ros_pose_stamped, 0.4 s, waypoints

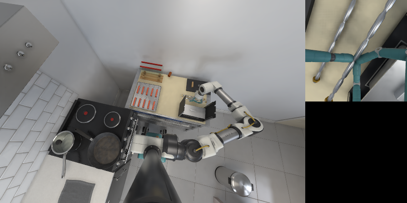R 495 -364 33, 1 0 -100, -100 9 -1, 3, tips 0 -12 167, 5 4 166, -5 4 166. Camera 44 -3 1044, 36 6 -93, 14 -99 -1
pose: {position: {x: 0.4947, y: -0.3642, z: 0.0330}, orientation: {x: -0.676, y: 0.737, z: -0.005, w: 0.002}}
gripper: {position: 0.0033}
thumb: {thumb_x: 0.0000, thumb_y: -0.0115, thumb_z: 0.1666}
index: {index_x: 0.0049, index_y: 0.0041, index_z: 0.1661}
middle: {middle_x: -0.0047, middle_y: 0.0041, middle_z: 0.1665}

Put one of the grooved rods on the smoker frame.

pose: {position: {x: 0.4840, y: -0.3633, z: 0.1942}, orientation: {x: -0.676, y: 0.737, z: -0.004, w: 0.001}}
gripper: {position: 0.0000}
thumb: {thumb_x: 0.0000, thumb_y: -0.0072, thumb_z: 0.1640}
index: {index_x: 0.0017, index_y: 0.0011, index_z: 0.1636}
middle: {middle_x: -0.0010, middle_y: 0.0012, middle_z: 0.1638}
